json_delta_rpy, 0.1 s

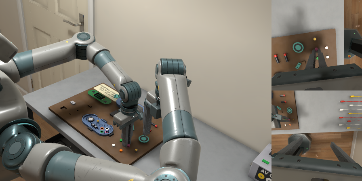R 443 -367 278, 0 0 -100, 0 -100 0, 128. L 523 -86 29, 0 0 -100, -98 -19 0, 11. Base. Camera -91 -901 945, 52 66 -54, 81 -58 6

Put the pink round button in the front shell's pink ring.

{"left": {"position": {"x": 0.0, "y": 0.0, "z": 3.0}, "grip": 0.07}}
